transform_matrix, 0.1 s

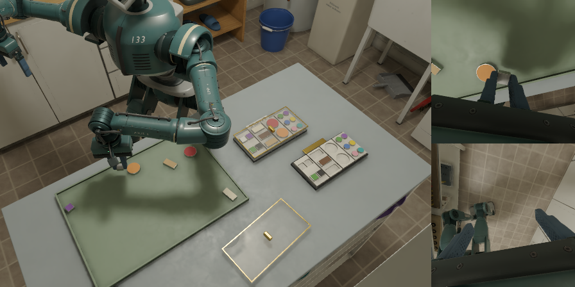R 310 -367 170, 0 0 -100, 0 -100 0, 110. L 426 155 66, 1 0 -100, 54 -84 0, 21. Base. Camera 812 702 958, -54 -28 -79, -47 88 0
right matrix: 1.000 0.000 0.000 0.310 0.000 -1.000 0.001 -0.367 0.000 -0.001 -1.000 0.170; gripper: 0.110
left matrix: 0.841 0.540 0.005 0.426 0.540 -0.841 0.000 0.155 0.004 0.003 -1.000 0.066; gripper: 0.021
base: 0.000 0.000 0.000

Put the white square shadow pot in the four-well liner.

right matrix: 1.000 0.000 0.000 0.310 0.000 -1.000 0.000 -0.367 0.000 0.000 -1.000 0.170
left matrix: 0.811 0.585 0.002 0.396 0.585 -0.811 0.005 0.207 0.004 -0.003 -1.000 0.070; gripper: 0.013
